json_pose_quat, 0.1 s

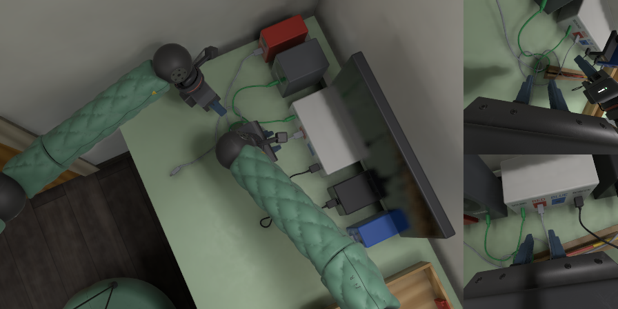R 858 -206 904, 43 -33 -84, -61 -79 0, 31. L 875 -40 930, -2 -53 -85, -43 -76 49, 31. Base. Camera 597 -188 2133, 15 5 -99, 42 -91 2
{"right": {"position": [0.858, -0.206, 0.904], "rotation": [0.091, 0.906, -0.311, 0.271], "gripper": 0.031}, "left": {"position": [0.875, -0.040, 0.930], "rotation": [0.271, 0.937, -0.214, 0.049], "gripper": 0.031}, "base": [0.000, 0.000, 0.000]}

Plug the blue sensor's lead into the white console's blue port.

{"right": {"position": [0.822, -0.168, 0.914], "rotation": [0.089, 0.911, -0.294, 0.275]}, "left": {"position": [0.876, -0.040, 0.929]}}
